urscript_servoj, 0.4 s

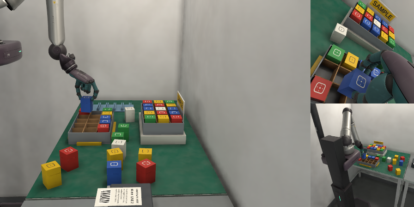R joints -28 55 -17 128 7 -35 22, 445 54 148, 0 -1 -100, 99 -12 0, 40, tips 15 20 124, 24 75 125, 6 75 125, -10 42 57, -22 41 51. Torso joints 878. Base. Camera 667 -1239 520, 7 95 -29, 100 -6 3
servoj([-0.4848, 0.9518, -0.2896, 2.2354, 0.1138, -0.6090, 0.3872])
rq_move(148)
set_thumb([0.015, 0.020, 0.124])
set_index([0.024, 0.075, 0.125])
set_middle([0.006, 0.075, 0.125])
set_ring([-0.010, 0.042, 0.057])
set_little([-0.022, 0.041, 0.051])
set_torso([0.878])
set_base([0.000, 0.000, 0.0000])

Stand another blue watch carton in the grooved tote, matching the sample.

servoj([-0.4435, 0.9515, -0.2637, 2.2982, -0.0212, -0.7134, 0.3603])
rq_move(187)
set_thumb([0.016, 0.031, 0.122])
set_index([0.023, 0.068, 0.124])
set_middle([0.007, 0.069, 0.123])
set_ring([-0.010, 0.042, 0.056])
set_little([-0.021, 0.041, 0.051])
set_base([0.000, 0.000, -0.0001])
